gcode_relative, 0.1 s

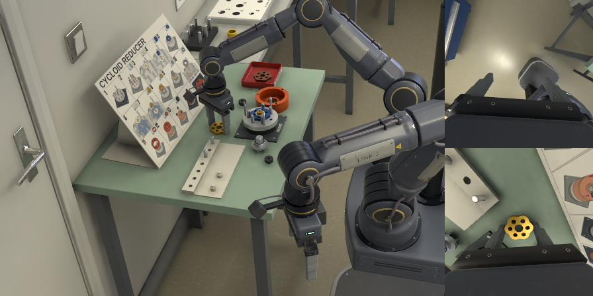R 593 -161 13, 0 0 -100, 84 -54 0, 60. L 202 461 200, 0 0 -100, 47 -88 0, 110. Base. Camera -10 1367 1186, 29 -74 -61, -95 -30 -9

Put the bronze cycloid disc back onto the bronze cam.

T1 G91 G1 X0.0 Y-0.1 Z13.0 A0.0 B0.0 C0.0 S50.3
